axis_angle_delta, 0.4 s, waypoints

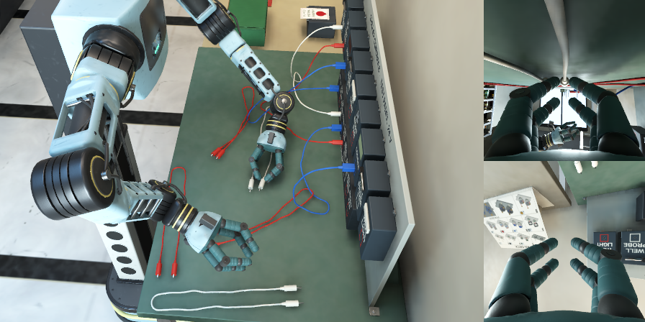R 351 -421 226, 87 -31 -38, 34 94 0, 18, tips 19 -17 131, 19 17 131, -19 17 131, -19 -17 131. L 375 -47 27, -20 -83 -53, 97 -23 0, 12, tips 18 14 131, 19 -14 131, -19 -14 131, -19 14 131. Base. Camera 385 -908 1112, -5 64 -76, 100 8 0

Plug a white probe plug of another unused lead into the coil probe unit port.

right position: 0.0 0.0 0.0; gripper: 1.8; thumb: 0.0 0.0 0.0; index: 0.0 0.0 -0.1; middle: 0.0 0.0 0.0; ring: 0.0 0.0 0.0
left position: 0.1 0.2 -0.1; rotation: 0.45 -0.88 -0.13 0.1; gripper: 1.1; thumb: 0.0 -0.2 0.0; index: 0.0 0.2 0.1; middle: 0.0 0.2 0.0; ring: 0.0 -0.3 0.0
base: 0.0 0.0 0.0
